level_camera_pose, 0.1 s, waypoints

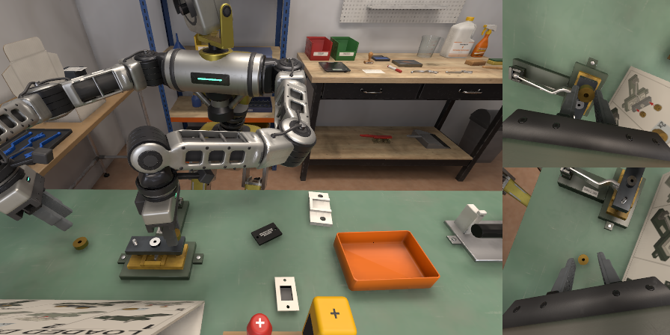R -406 415 364, 37 92 11, 54 -12 -83, 42. L -163 424 332, 0 100 0, 14 0 -99, 29. Base. Camera 1384, 0 60 80, 100 0 0
R399604341537592511554488417042 L459606333500600500514500401029 B500500500

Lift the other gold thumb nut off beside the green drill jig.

R402604341537592511554488417060 L461606335500600500513500401000
